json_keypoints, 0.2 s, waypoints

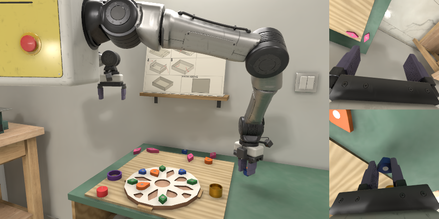R 256 -654 916, 1 -1 -100, -81 -59 0, 29. L 442 -76 1166, 0 0 -100, 0 100 0, 94. Base. Camera -552 -378 1290, 98 6 -18, 6 -100 1
{"right": {"points": [255.1, -652.6, 1035.8, 275.7, -639.4, 915.9, 236.4, -667.9, 915.8]}, "left": {"points": [442.3, -75.8, 1285.8, 442.2, -18.8, 1165.8, 442.3, -132.8, 1165.8]}, "base": [0.0, 0.0, 0.000]}

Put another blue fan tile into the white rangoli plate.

{"right": {"points": [236.5, -601.1, 1046.3, 244.1, -594.4, 926.3, 228.7, -607.6, 926.3]}, "left": {"points": [442.3, -75.8, 1285.9, 442.2, -18.7, 1165.9, 442.3, -132.7, 1165.9]}}
